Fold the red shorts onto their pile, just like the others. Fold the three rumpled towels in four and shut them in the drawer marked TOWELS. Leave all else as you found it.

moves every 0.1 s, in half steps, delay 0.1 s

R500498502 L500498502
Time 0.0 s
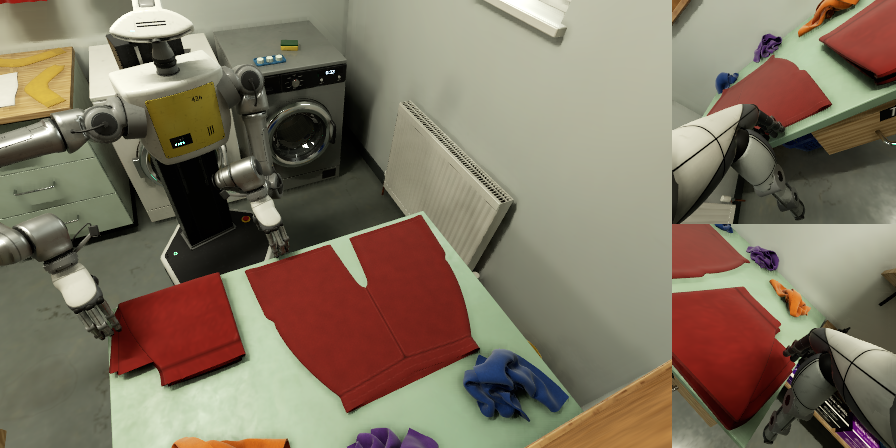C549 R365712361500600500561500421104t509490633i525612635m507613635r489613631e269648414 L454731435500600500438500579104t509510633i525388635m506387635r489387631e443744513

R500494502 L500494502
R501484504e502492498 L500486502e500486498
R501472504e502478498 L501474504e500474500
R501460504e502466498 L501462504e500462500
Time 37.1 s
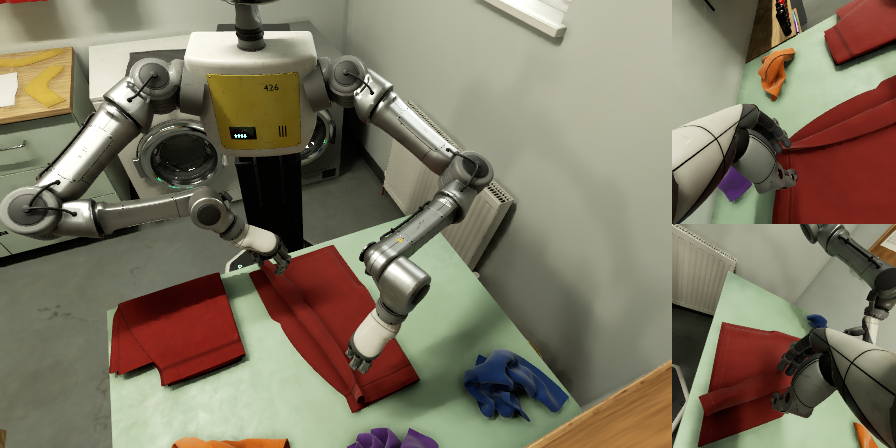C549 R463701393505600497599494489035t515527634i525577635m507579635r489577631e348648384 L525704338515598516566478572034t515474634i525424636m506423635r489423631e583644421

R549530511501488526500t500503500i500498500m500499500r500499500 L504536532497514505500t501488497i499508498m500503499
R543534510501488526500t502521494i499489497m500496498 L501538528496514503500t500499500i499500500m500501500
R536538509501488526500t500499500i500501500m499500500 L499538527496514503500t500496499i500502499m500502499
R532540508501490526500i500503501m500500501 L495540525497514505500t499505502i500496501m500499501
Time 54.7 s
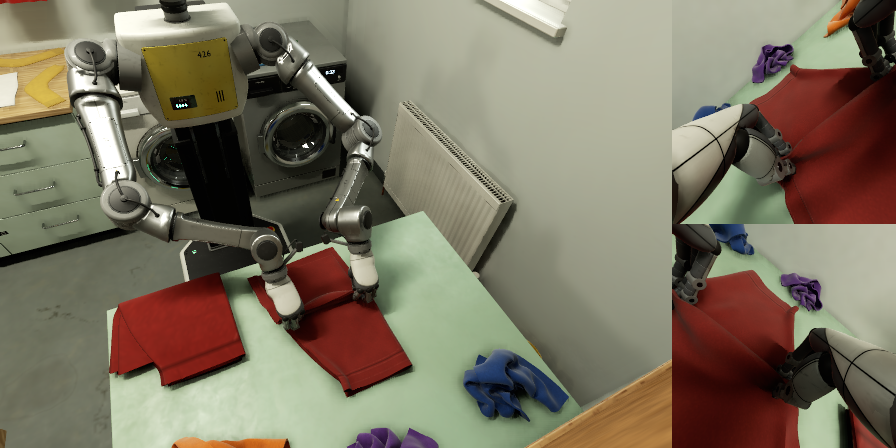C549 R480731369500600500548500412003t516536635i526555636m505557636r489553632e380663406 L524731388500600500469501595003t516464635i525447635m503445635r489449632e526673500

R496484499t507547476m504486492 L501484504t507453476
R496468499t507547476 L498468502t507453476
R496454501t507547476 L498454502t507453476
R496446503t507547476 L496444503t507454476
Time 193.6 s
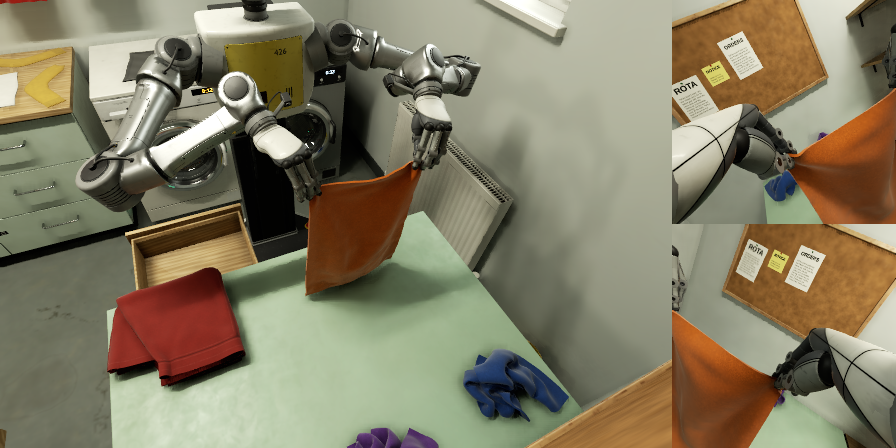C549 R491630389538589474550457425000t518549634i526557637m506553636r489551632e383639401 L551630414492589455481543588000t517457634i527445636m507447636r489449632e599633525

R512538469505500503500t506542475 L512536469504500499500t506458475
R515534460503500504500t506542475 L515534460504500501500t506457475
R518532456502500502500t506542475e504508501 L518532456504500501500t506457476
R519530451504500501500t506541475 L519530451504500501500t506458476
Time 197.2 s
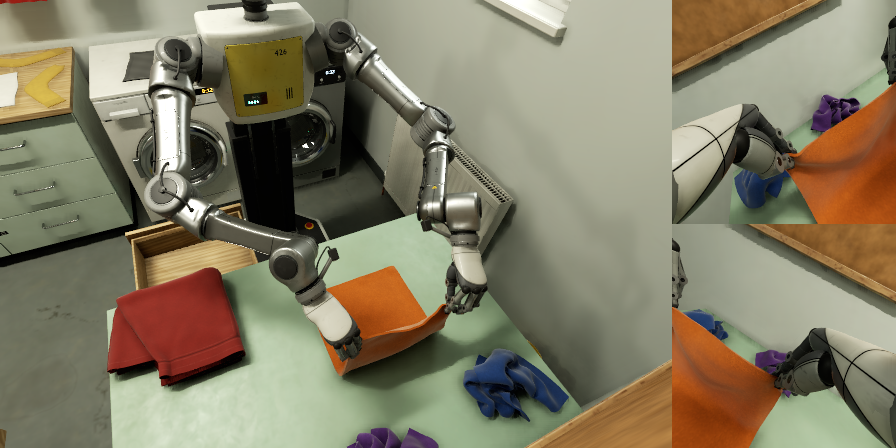C549 R515691333528595488552474419000t518550634i527558637m506553636r489551632e410654406 L575691358489595471479526594000t517456635i527445636m506446636r489449632e576653486

Rt506541475 L498498502t506457475
Rt506541475 Lt506457475
Rt506541475 Lt506457475
Rt506541475 Lt506457475
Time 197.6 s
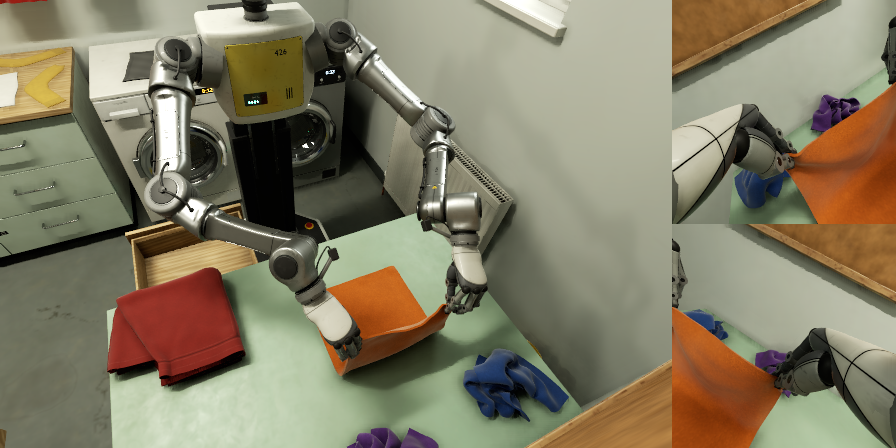C549 R515691333528595488552474419000t518550634i527558637m506553636r489551632e410654406 L575691358489595471479526594000t517456635i527445636m506446636r489449632e576653486

Rt506541475 Lt506457475
Rt506541475 Lt506457475
R495500507t506541475 L495500507500500498500t506457475
R491504516496502499500t506541475 L491504516497498496500t506457475
R485510527493502497500t506541475 L487510529495498495500t506457475
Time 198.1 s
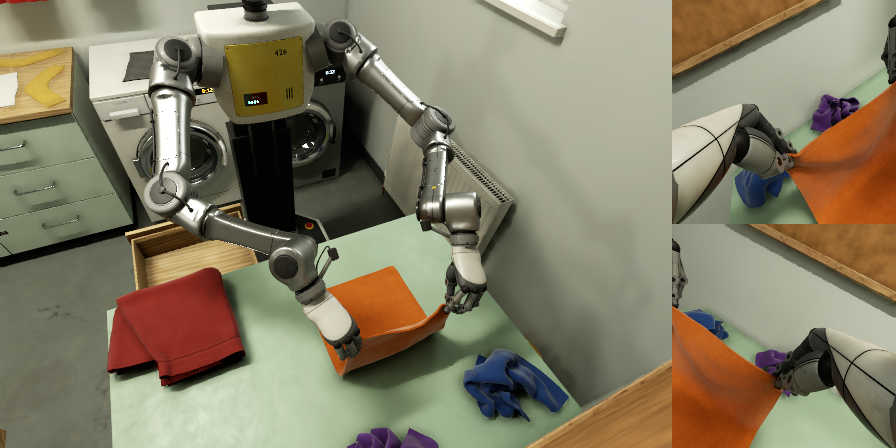C549 R514691333528595487552474419000t518550634i527558637m506553636r489551632e410654406 L575691359489595471479527594000t517456635i527445636m506446636r489449632e576653486

R481516538489502498500t506541475 L483516540493498495500t506457475
R476522545489504498500t506541475 L481522547491496494500t506457475
R475526550487504498500t506541475e468546523 L477526551489496494500t506457475
R475528550487504496500t506541475e466546525 L475528552488496492500t506457475
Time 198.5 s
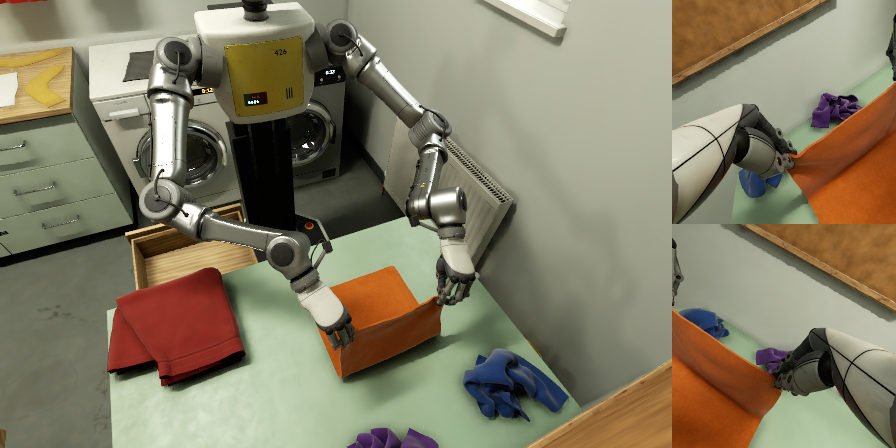C549 R511695341529593480550467420000t518550634i527558637m506553636r489551632e404662409 L572695366494594465478533592000t517456635i527445636m506446636r489449632e577661494

R477528549487504496500t506541475e471550530 L477528551488496492500t506457475
R477528549487504496500t506541475 L477528549488498492500t506457475
R477528551487504496500t506541475 L477528549488498492500t506457475e483552550
R477530551487502496500t506541475 L477530549489498494500t506457475e479552549
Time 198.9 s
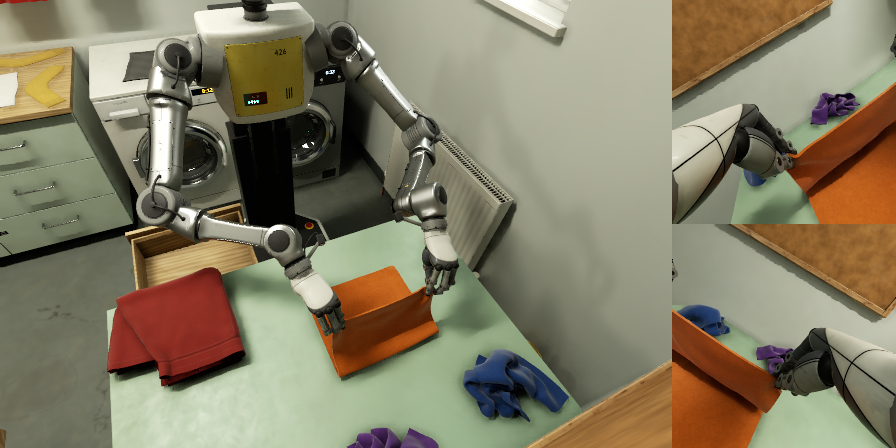C549 R506700350531590470547458422000t518550634i527558637m506553636r489551632e396673415 L568700376500590457478542588000t517456635i527445636m506446636r489449632e576673506

R477530549487502496500t506541475 L477530549489496494500t506457475e473554550
R479532549489502496500t506541475 L477532549489498494500t506457475
R479532549489500494500t506541475 L477532549487500496500t506457475
R479532547491500494500t506541475 L479532549487500496500t506457475
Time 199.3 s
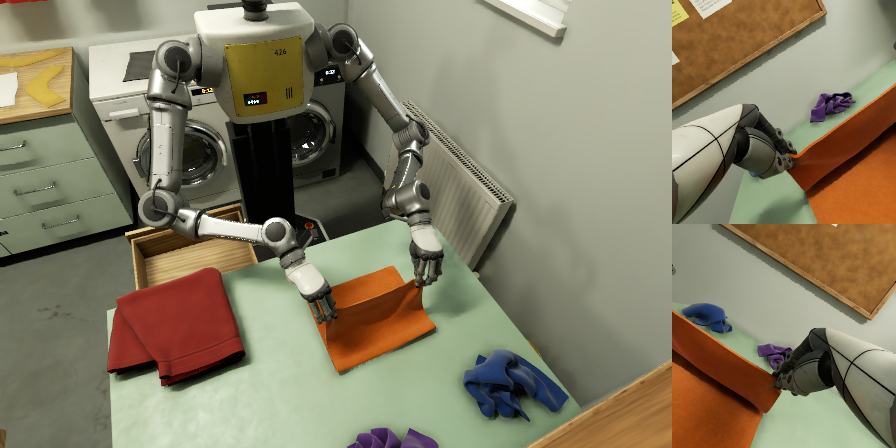C549 R502707360533586462544450426000t518550634i527558637m506553636r489551632e391683424 L564706386505586450478550584000t517456635i527445636m506446636r489449632e571684518

R479532547491500494500t506541475 L479534547487500496500t506458475
R479534547489500494500t506541475e477538547 L479536547489500496500t506458475
R479536547489500494500t506541475e477536549 L479536547489500496500t506458475
R480534545491500494500t506541475e479534551 L480534545487500496500t506458476
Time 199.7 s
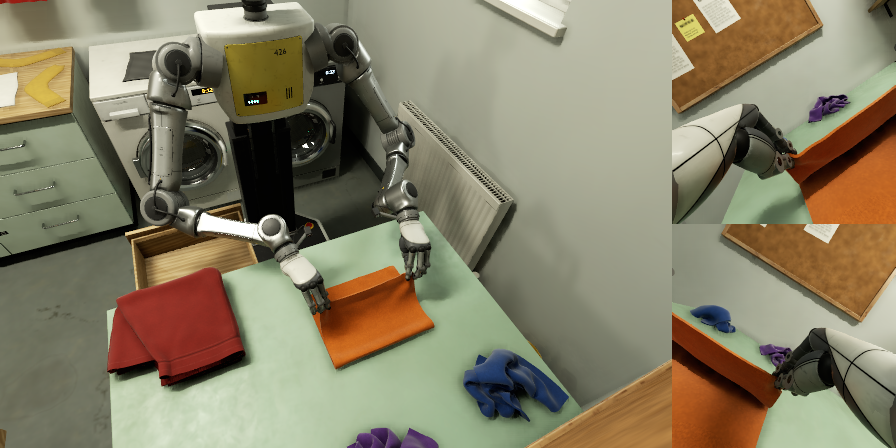C549 R498713370536582455542443430000t518550634i527558637m506553636r489551632e385692434 L560713396506582443479557579000t517456634i527445636m506446636r489449632e562695530

R482532542491500494500t506541475e483532550 L482534542489500498500t506458476
R482528534493500493500t506541475 L485528536491500498500t506458476
R487522527495500495500t506541475 L487522527491500498500t506458476
R493514516t506541475 L491514516t506458476
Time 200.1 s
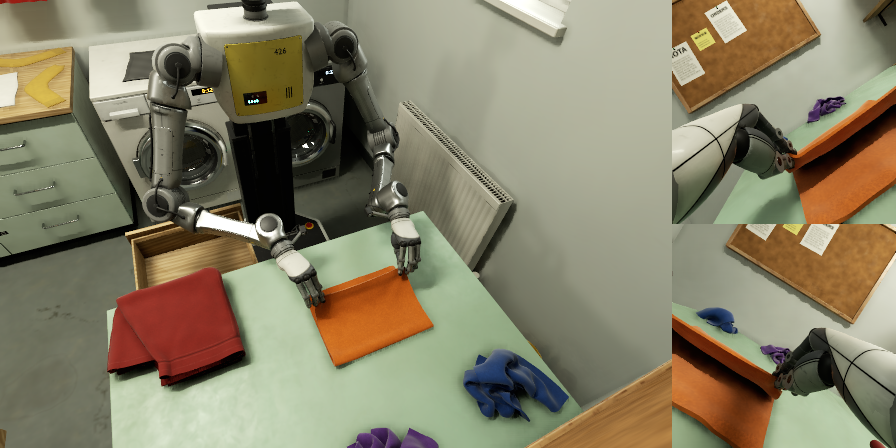C549 R495719377540577450540437433000t518550634i527557637m506553636r489551632e381699444 L556719403508577437480563575000t517456634i527445636m506446636r489449632e551703540

R495506507498500498500t506541475 L495506507t506458476
Rt506541475 Lt506458476
Rt506541475 Lt506458476
Rt506541475 Lt506458476
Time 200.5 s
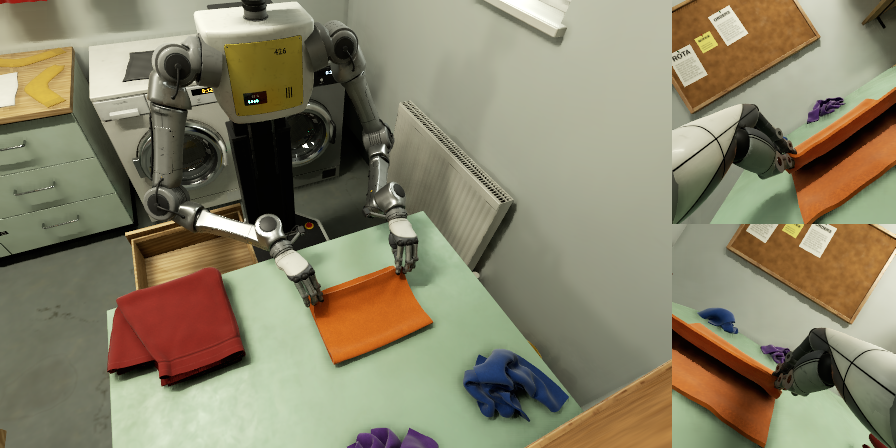C549 R494721379540576449539436434000t518550634i527557637m506553636r489551632e380701447 L556721404508576436480564574000t517456634i527445636m506446636r489449632e547705542

Rt506541475 Lt506458476
Rt506541475 Lt506458476
R500496500t506541475 Lt506458476
Rt506541475 L500496500t506458476
Rt506541475 Lt506458476
Rt506541475 Lt506458476
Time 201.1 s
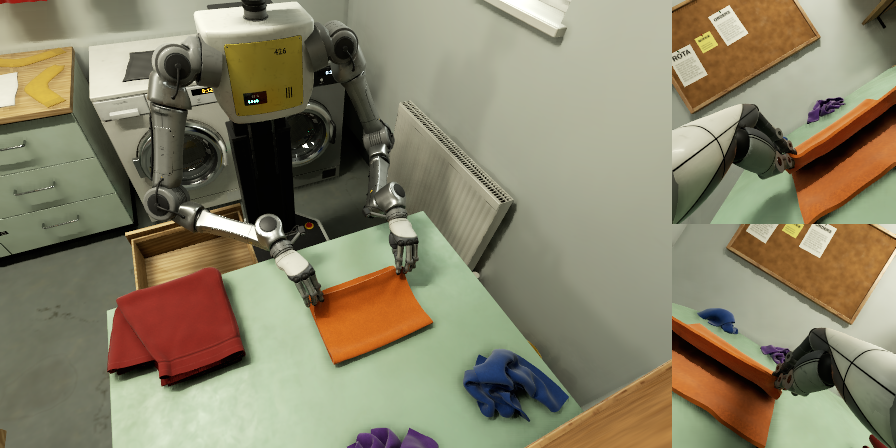C549 R494721378540576449539436434000t518550634i527557637m506553636r489551632e380701447 L556721404508576436480564574000t517456634i527445636m506446636r489449632e547705542

Rt506541475 L498498502t506458476
Rt506541475 L498500502t506458476
R497502505t506541475 L497502507t506458476
R494506511498502500500t506541475 L494506511498498498500t506458476
R493510516t506541475 L491510516498496498500t506458476
R492512520496504499500t506541475 L490514520498496498500t506458476
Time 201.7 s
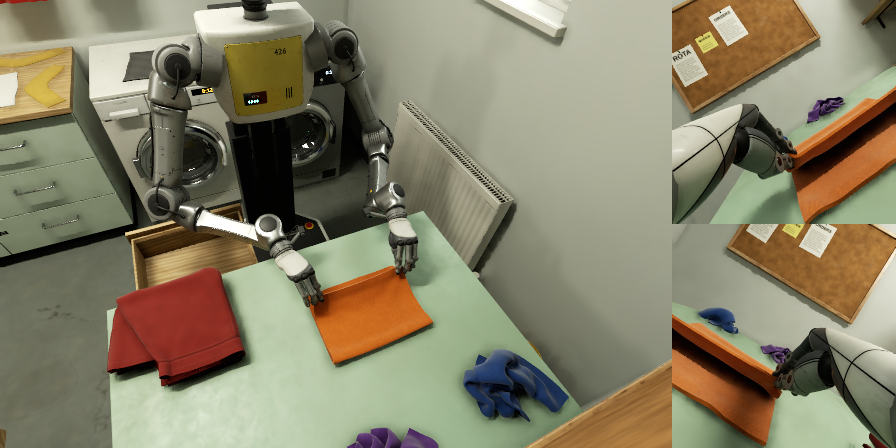C549 R494721379540576449539436434000t518550634i527557637m506553636r489551632e380701448 L556721405509576436480565574000t517456634i527445636m506446636r489449632e545706543

R488516523496504499500t506541475 L488516521497496496500t506458476
R489518525496504501500t506541475 L488518523497496496500t506458476
R490518522498504500500t506541475 L488516523499496496500t506458476
R492516520498504500500t506541475e499508515 L490516520500496498500t506458476
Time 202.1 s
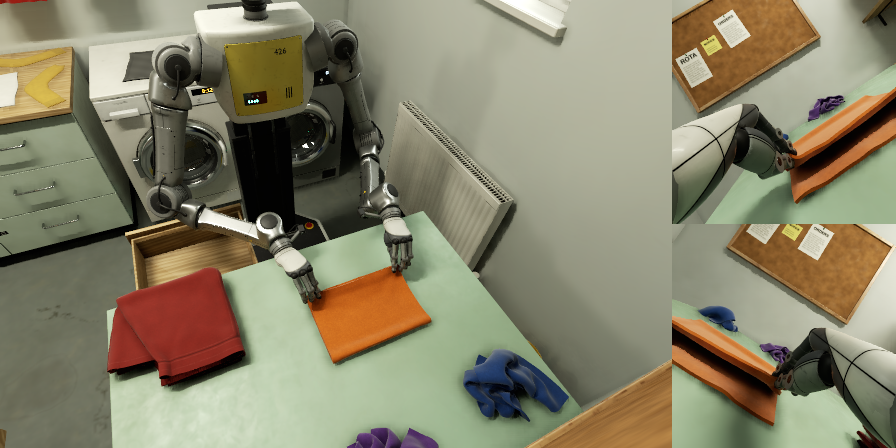C549 R492725383538575446537434435000t518550634i527557637m506553636r489551632e379704453 L554725409512575435479566572000t517456634i527445636m506446636r489449632e536710547

R493512516498504500500t506541475e498504509 L491512516498496498500t506458476
R492508512t506541475 L494508511t506458476
R495502507t506541475 L495502507t506458476
Rt506541475 Lt506458476
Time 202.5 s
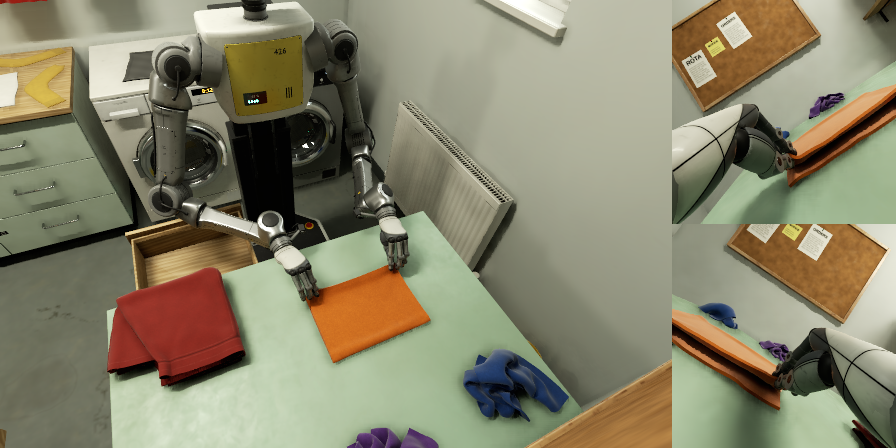C549 R491728387537574444536433435000t518550634i527557637m506553636r489551632e379705456 L552728413514574434478567571000t517456635i527445636m506446636r489449632e529712549

Rt506541475 Lt506458476
Rt506541475 Lt506458476
Rt506541475 Lt506458476
Rt506541475 Lt506458476
Rt505540476i492473487 Lt506459476i491526486
Rt503526486i495484493m499494495r500505500 Lt503471485i494516492m500506495r500495500
Rt499500497i498500497m500509499r500514500 Lt500495496i498498498m501493498r500485501
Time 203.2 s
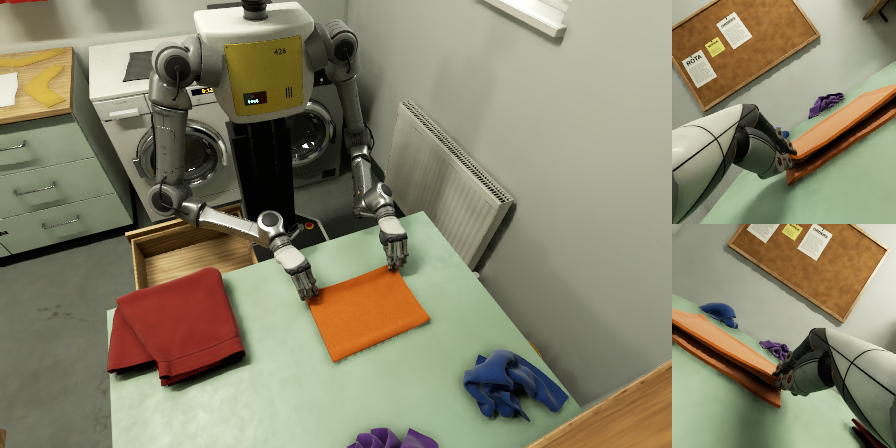C549 R491728387537574444536433435000t518550634i527558637m506553636r489551632e379705456 L552728413514574434478567571000t517456634i527445636m506446636r489449632e529712549

Rt497484500i499511499m500512499r500517500 Lt498511500i499489499m501486500r500482500
Rt497481500i497513498m501515499 Lt498514500i498484500m501485500
Rt497479501i497510498m501515500r500507500 Lt497516501i498487499m500487501
Rt499491500i498507499m501512500 Lt499507501i499494500m500495500
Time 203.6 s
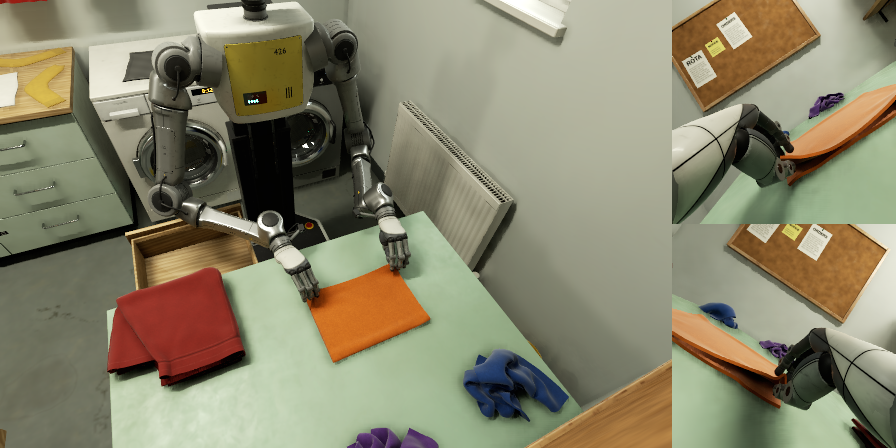C549 R490728387537574444536433435011t517538634i526567635m506564635r489567632e379705456 L552728413514574434478567571012t516463634i526435635m507434635r489432632e529712549

Rt500499501 Lt500501500i499500500m500500501
Rt500503500i499499500m500505501 Lm500502500
Rt501513497i500496499m500500501 Lt500498500i500502500
Rt502525492i499488497m500494499
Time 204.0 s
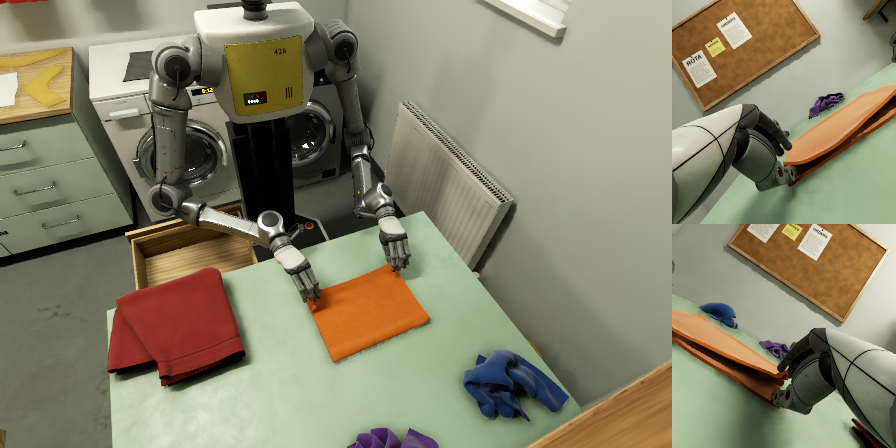C549 R490728387537574444536433435028t515530634i524576635m507573634r489570632e379705456 L552728413514574434478567571024t515469634i525429635m507430636r489430632e529712549

Rt500499500i501500500m500501501
Ri501499501m500500501
Rt497485504i501500502m500501502
hold
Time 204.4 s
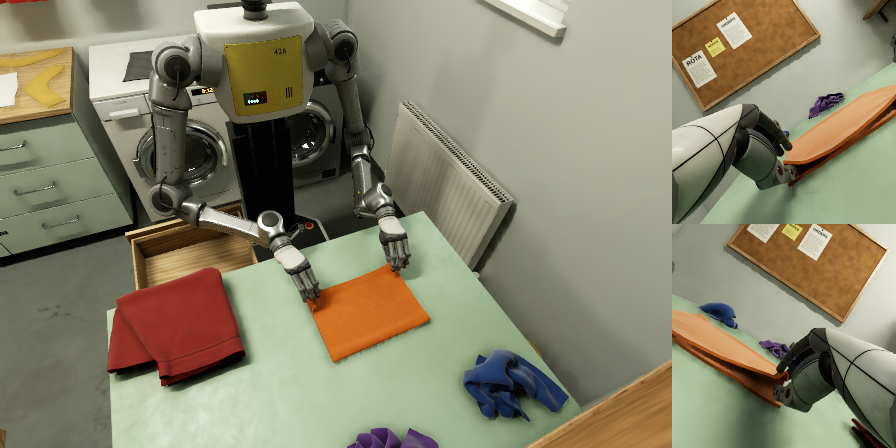C549 R490728387537574444536433435021t516535633i525573635m506571635r489570632e379705456 L552728413514574434478567571022t515468634i525430635m507430635r489430632e529712549

Rt500507499i499497499m500498500r500498500
R498498502t500499500i500498499r500501500
R496498509i500499500r500501500 L498498509
R491496516m500501501 L493496518
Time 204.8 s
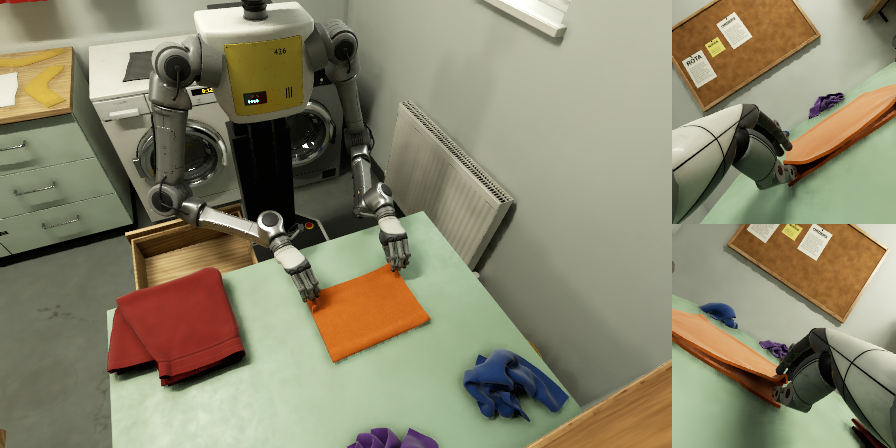C549 R490728387537574444536433435018t516535634i525570635m506569635r489569632e379705456 L552728413514574434478567571022t515468634i525430635m507430635r489430632e529712549

R486492523m500501500 L490492524
R485488527 L489486527
R487484525502500502500 L491482526502500500500e525490526
R490480522505500503500 L492480524504500501500e543486522
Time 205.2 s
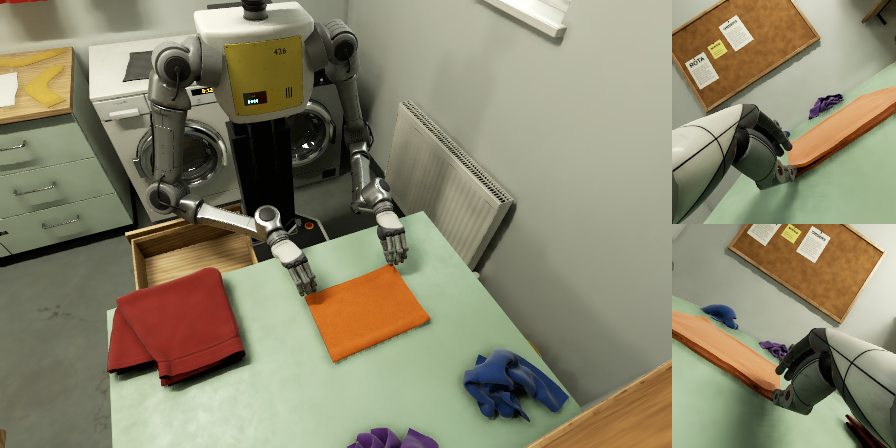C549 R488726392537574444536433435022t515531634i525569636m506570635r489570632e376706459 L550726418514574435478567571022t515468634i525430635m507430635r489430632e528712554

R494474520507500505500 L494474520509500502500e556480516
R493470518509500504500 L493470516511500504500e563476508
R494464513509500504500 L492464512511500504500
R496466509509500504500 L494464509511500502500
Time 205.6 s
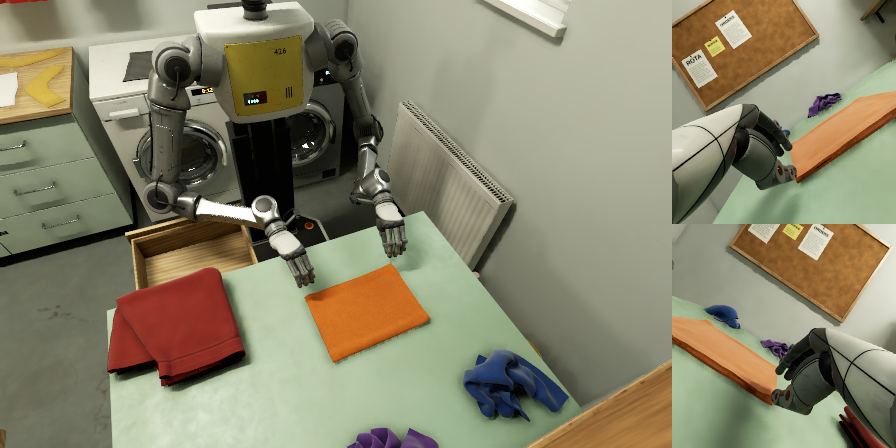C549 R486721395535579449538438431022t515531634i525569636m506570635r489571632e374705459 L549721422513578439477562575022t515468634i525430635m507430635r489430632e539708558

R497468507507500505500 L495468507509500502500
R499476504 L499476504
R498486502502502502500 L498488502502502502500
hold
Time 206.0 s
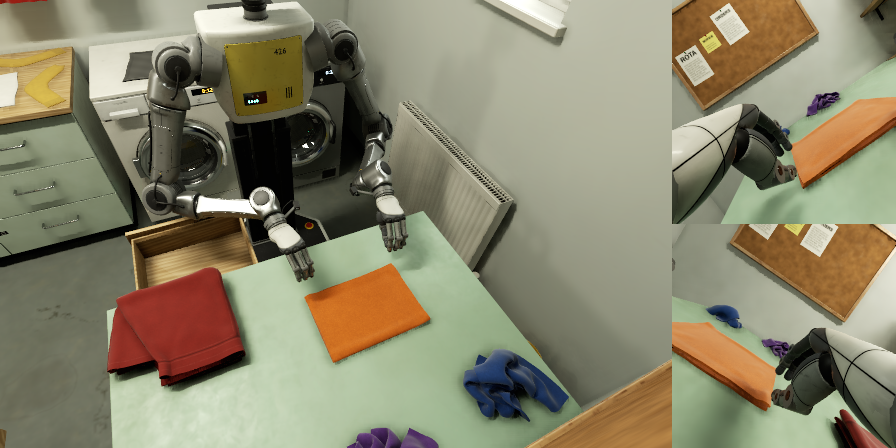C549 R486716396533581452540442429022t515531634i525569636m506570635r489571632e374704456 L548716423512581443476558578022t515468634i525430635m507430635r489430632e547704557

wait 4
R498500502
hold
hold
hold
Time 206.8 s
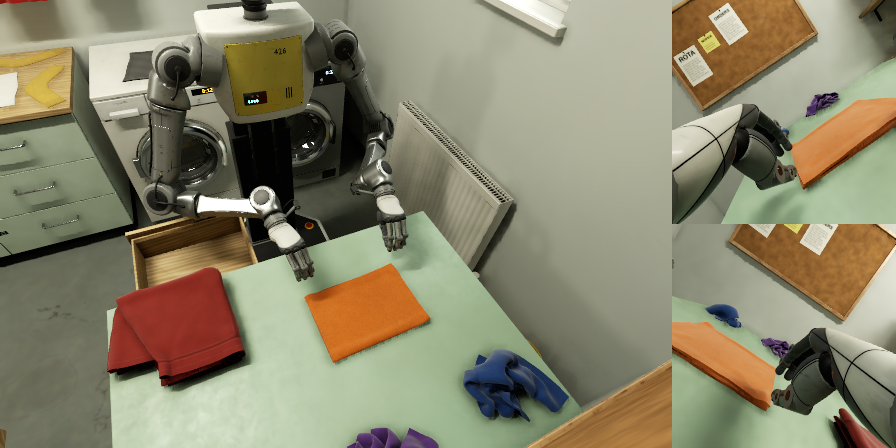C549 R486716397532582452539443428022t515531634i525569636m506570635r489571632e375704456 L548716423511582443476558578022t515468634i525430635m507430635r489430632e548703557

B505500500
B516499499
B530499498
L501502494502500500500 B538498498
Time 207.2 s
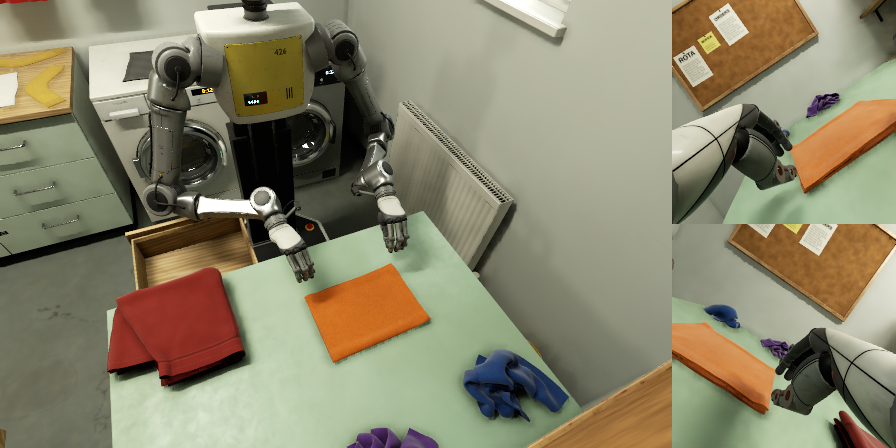C549 R487715394532581452539442428022t515531634i525569636m506570635r489571632e376704454 L549715420511581443477558578022t515468634i525430635m507430635r489430632e549703554

B538498498
B529499498
B514500499
hold
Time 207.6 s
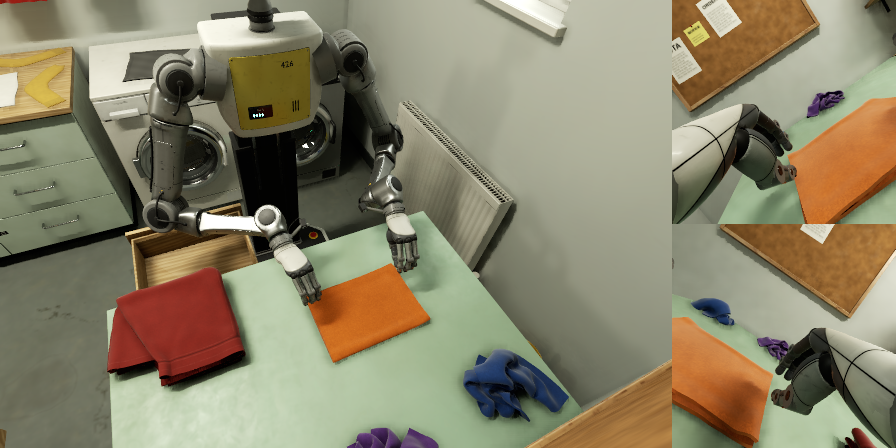C549 R492717378532582453539443427022t515531634i525569636m506570635r489571632e380704441 L554716404511582444477557579022t515468634i525430635m507430635r489430632e555703540

hold
hold
hold
hold
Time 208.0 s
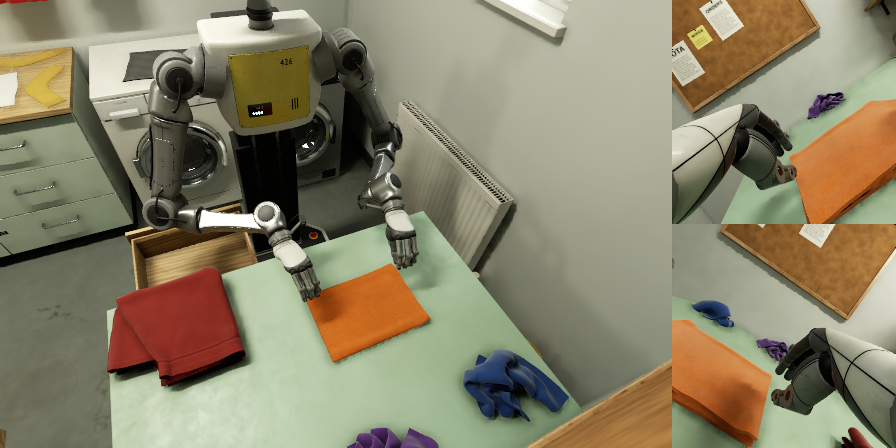C549 R491715380532582452538442428022t515531634i525569636m506570635r489571632e380704441 L554715406511582443477558578022t515468634i525430635m507430635r489430632e555703540

hold
hold
hold
hold
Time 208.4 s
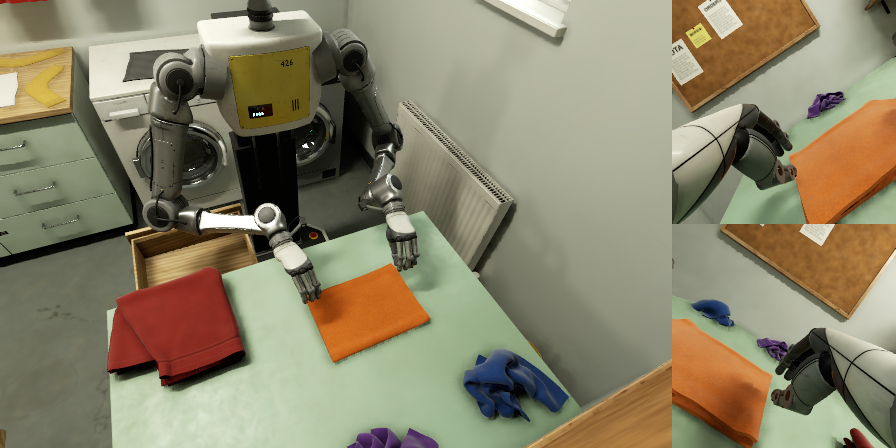C549 R491716380532582452539443428022t515531634i525569636m506570635r489571632e381704440 L554716406511582443477557579022t515468634i525430635m507430635r489430632e555703539

hold
R504492499500494502500t499496500i500504500m500504500r500504500 L506494501502504500500t499504500i500496500m500496500r500496500
R508486500503488504500t499493500i500508500m500508500r500507500 L513488504504506499500t499507500i500493500m500493500r500492500
R515480501505482507500t498490500i500511500m500510500r500510500 L521482504508510498500t498510500i500490500m500490500r500490500
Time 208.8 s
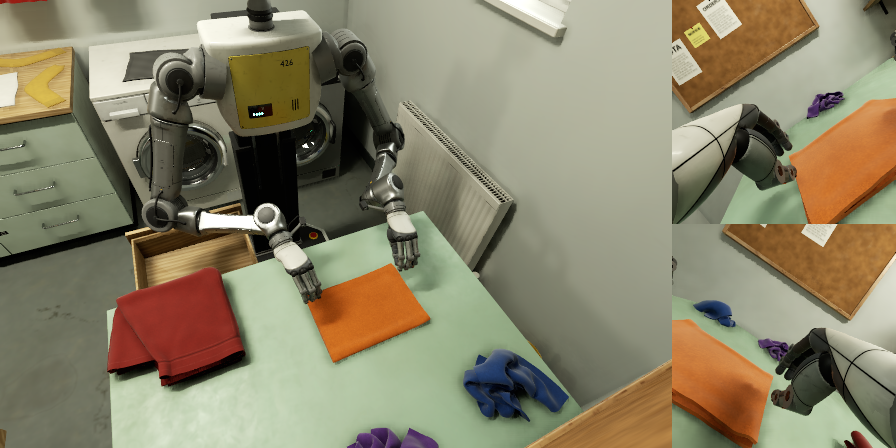C549 R492715380532582453540443428023t515531634i525570636m506570635r489571632e380704439 L554715406510582444478557579023t515469634i525430635m507430635r489429632e557702539

R520476500506476509500t498489500i500511500m500511500r500511500 L527480505510514500500t498511500i500489500m500489500r500489500
R524474497506472511500t498489500i500511500m500511500r500511500 L531478504512516500500
R524474497509468513500t499491500i500509500m500509500r500509500 L533478504512518500500m500496500
R524476499509468513500 L533474502512518500500
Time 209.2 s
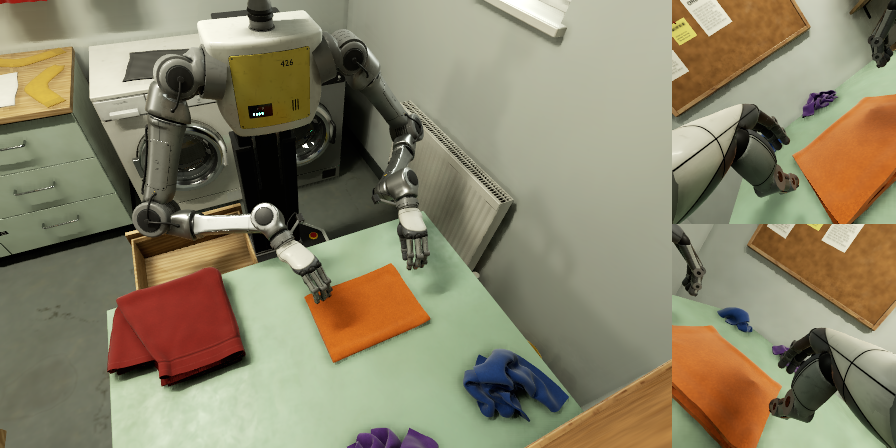C549 R497711380534586463557450435052t513517634i525585636m506585635r489586632e379698429 L560712406506586449487551585049t513482634i525417635m507417635r489416632e571693539

R526478499509468513500 L533474502512518500500
R526480499508468511500e505432422 L531476502514518497500
R526482499508468511500 L529478502514518497500
R526486499509468513500 L529478501512518500500
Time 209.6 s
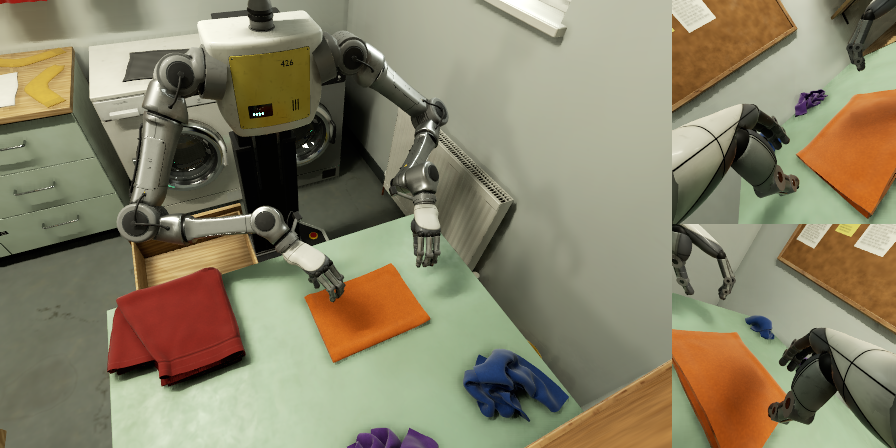C549 R503707380533591475574459447060t512513634i525589636m506589635r489589632e380686413 L567707407501590457499543590050t513482634i525416635m507416635r489416632e588675536

R526490499509468513500 L527476501512518500500
R526492499507468513500 L527478501512520500500
R528494497504468511500 L524478499512520500500
R528498499502470512500 L524480499510520498500
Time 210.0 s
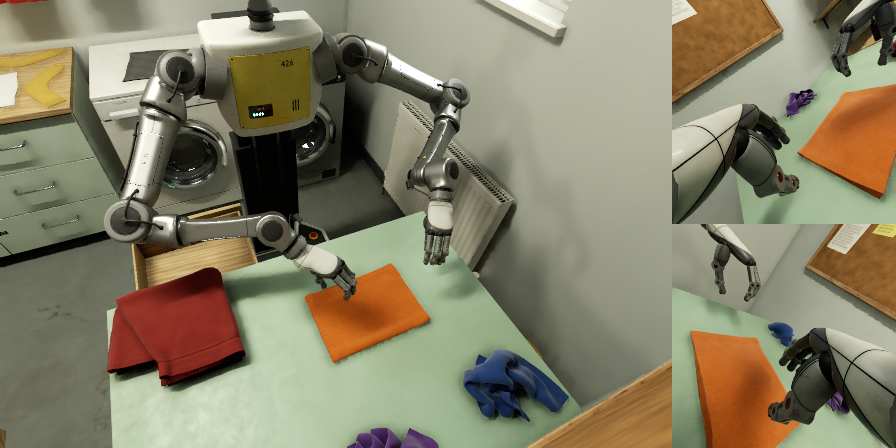C549 R508706379528595487588469464060t512513634i525589636m506589635r489589632e383671400 L573704407496594465512535593050t513482634i525416635m507416635r489416632e599656533

R528500499500470512500 L522480500507520496500
R529502501498468513500 L522480500506522497500
R529504501496468513500 L520480498508522498500
R528510499496468513500 L520480498508522498500
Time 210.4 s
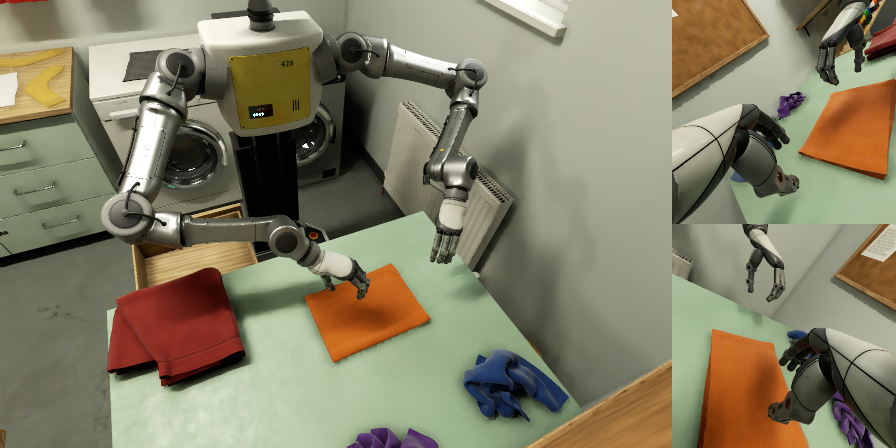C549 R514707379523597491596476483060t512513634i525589636m506589635r489589632e390657390 L577701406494595471525530592050t513482634i525416635m507416635r489416632e605637527

R528512499498470513500 L520480496508520498500
R526512499498472511500e540456486 L520482498507518496500e500390437
R525512501498474511500e568426481 L518484499507516496500e496420446
R523516504498474511500 L512484500507516496500e496466468
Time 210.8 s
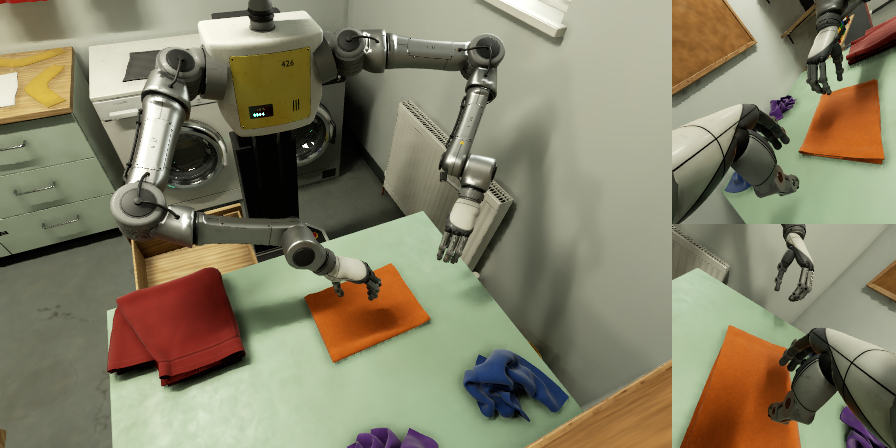C549 R521710379515599494599486507060t512513634i525589636m506589635r489589632e401644385 L583698406491597477540525588050t513482634i525416635m507416635r489416632e607614517

R528514499496472513500 L508484498508520498500e499510484
R529522501496472513500 L510486498508522498500
R528520499496472513500 L511486496508522498500
R523522502498476511500 L507488496508518498500
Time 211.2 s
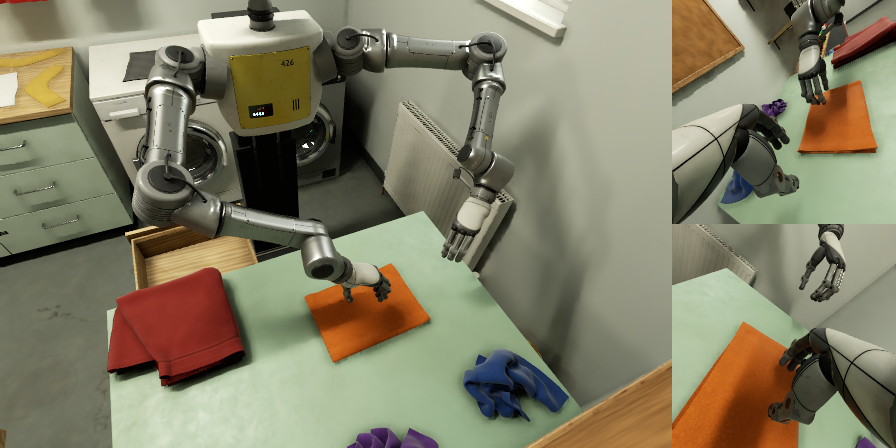C549 R527715379507600494596495527060t512513634i525589636m506589635r489589632e418628382 L586695405490598482552521583050t513482634i525416635m507416635r489416632e607612513

R517516503498480509500 L503488495506514499500
R509510504499486506500 L500490498504510499500
L498494500
hold
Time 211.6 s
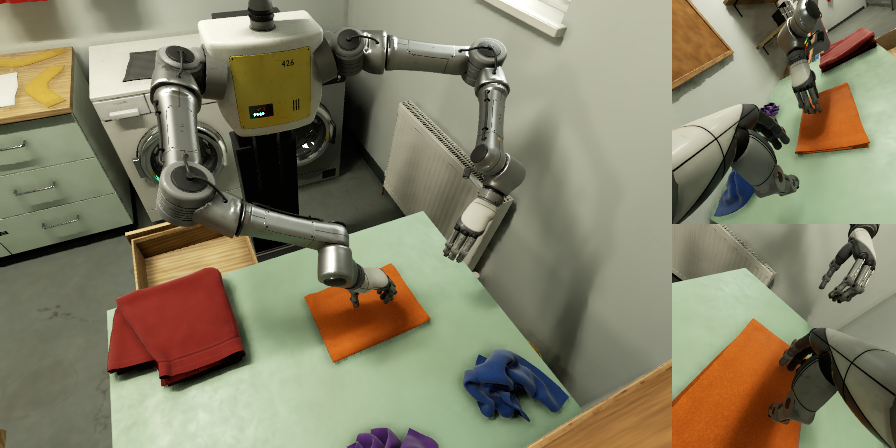C549 R530718379503600494592500539060t512513634i525589636m506589635r489589632e428630385 L588693404489598486560517578050t513482634i525416635m507416635r489416632e607615511

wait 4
R496498501 L496498501
hold
hold
hold
R496504503
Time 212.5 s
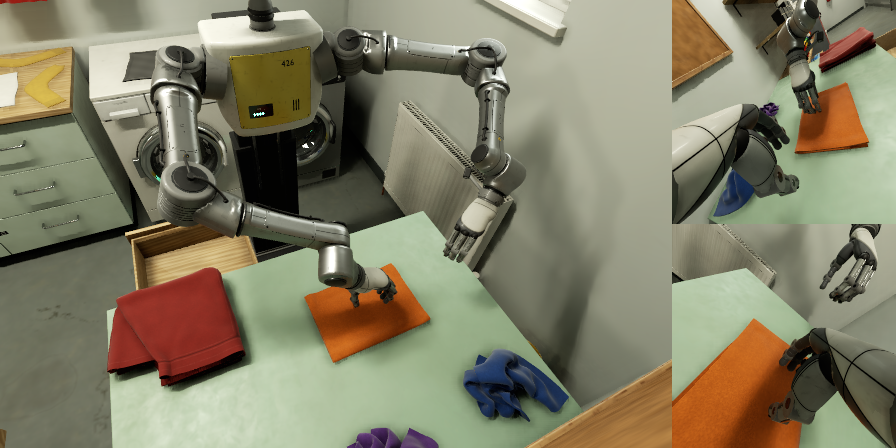C549 R530718379502600494592500539060t512513634i525589636m506589635r489589632e428630385 L588693404489599487559517579050t513482634i525416635m507416635r489416632e607615511

R494512503
R494522501
R494526501502498500500
R494530503
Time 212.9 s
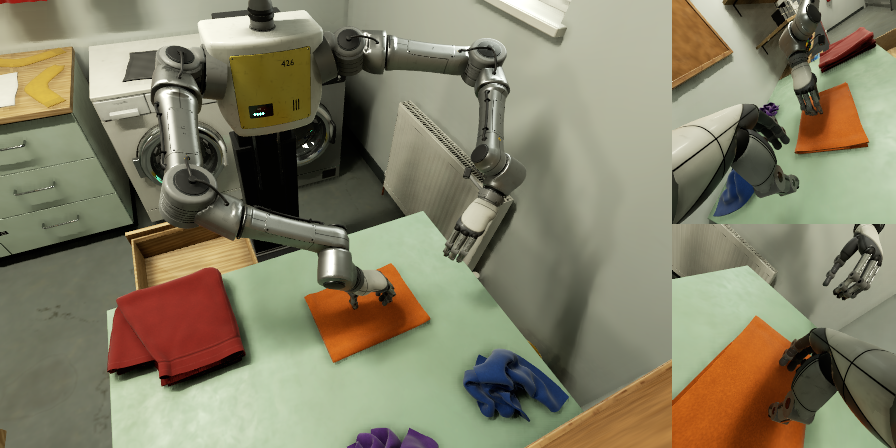C549 R530721379502600494592500539060t512513634i525589636m506589635r489589632e428632385 L588693405489599487559517579050t513482634i525416635m507416635r489416632e607615511

R494534503
R496534503500498500500e516528511
R496530501
R496522503
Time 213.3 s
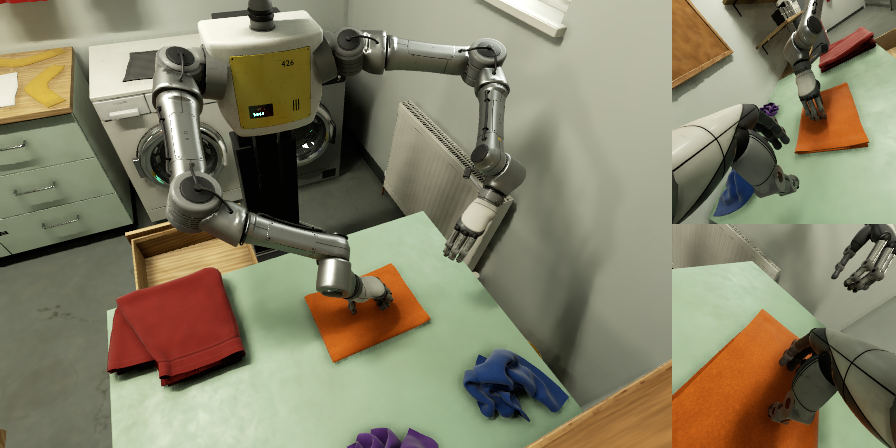C549 R529729379502600495591500541060t512513634i525589636m506589635r489589632e430638387 L588693404489599487559517579050t513482634i525416635m507416635r489416632e607615511

R496516503
R496508503
R496506503
Rt500501500
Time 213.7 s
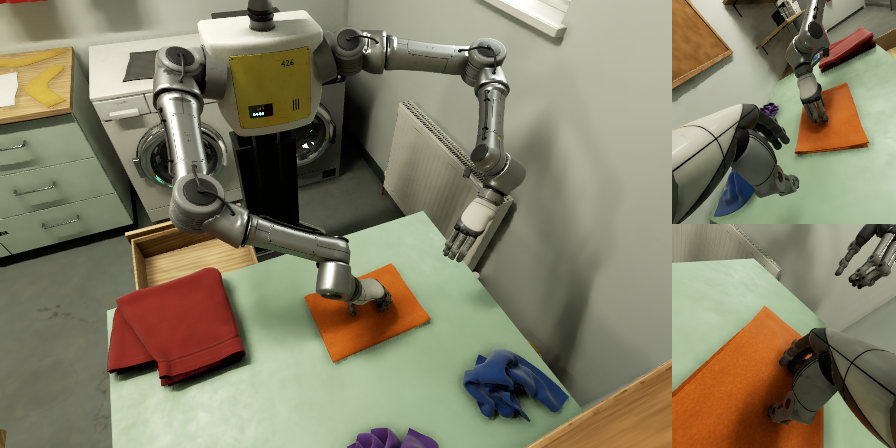C549 R529731379503600495591499541060t512512634i525589635m506589635r489589632e430640388 L588693405489599487559517579050t513482634i525416635m507416635r489416632e607615511

Rm500500501
Rt501504500i500498500m500499501r500498500
Rt501506500i500495500m500495500r500495500
Rm500495500
Ri500495500m500495500r500495500
Rt501505500i500495500m500495500r500494500
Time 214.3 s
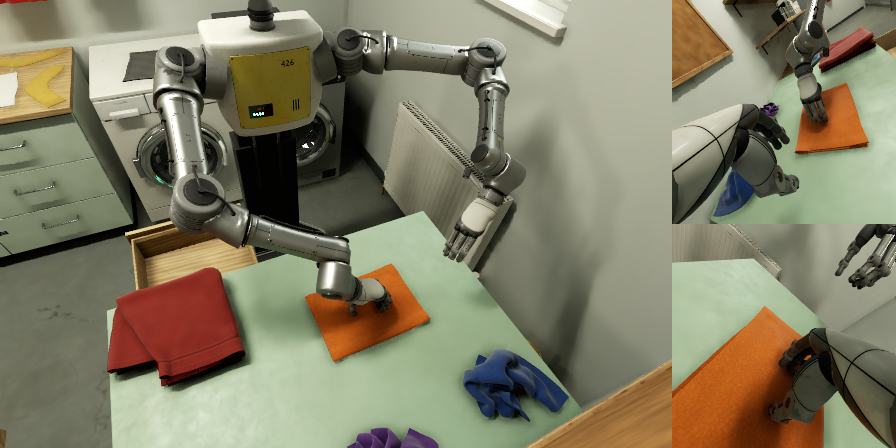C549 R530731379503600495591499541055t513515634i525586635m506585635r489585632e431640388 L588693405489599487559517579050t513482634i525416635m507416635r489416632e607615510

Ri500495500m500495500
Ri500495500m500495500r500494500
Rt501504500i500495500m500495500r500494500
Rt501505500i500495500m500495500r500494500
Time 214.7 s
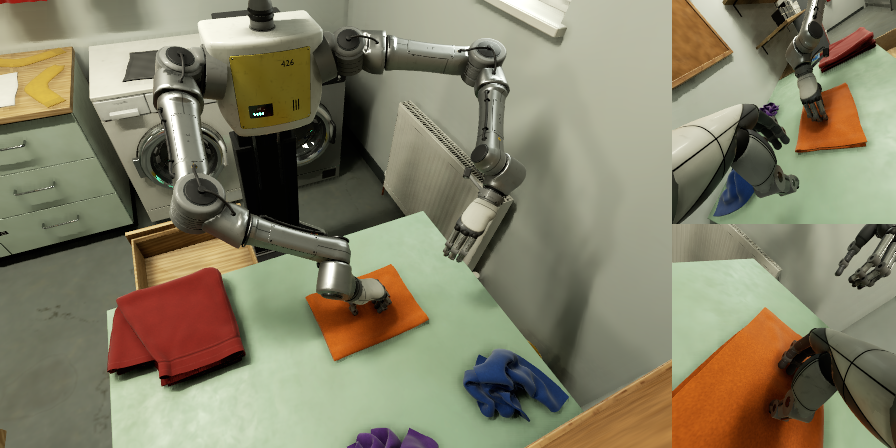C549 R530731379503600495591499541049t513517634i525583635m506581635r489580632e431640388 L588693405489599487559517579050t513482634i525416635m507416635r489416632e607615510

Ri500495500m500495500r500494500
Rt501505500i500495500m500495500r500494500
Rt501505500i500495500m500495500r500494500
Rt501505500i500495500m500495500r500494499
